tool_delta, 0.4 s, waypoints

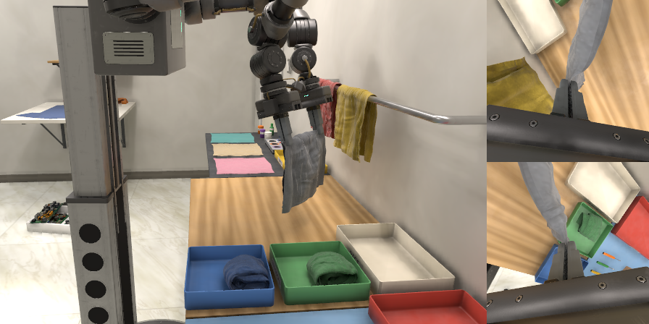R 116 241 1035, 26 95 -19, 75 -32 -58, 3. L 223 241 1179, 24 95 -18, -76 30 58, 3. Base. Camera 537, 0 28 96, 100 -1 0

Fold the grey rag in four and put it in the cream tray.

R500492532500500500497 L499508533500500500498 B500500500
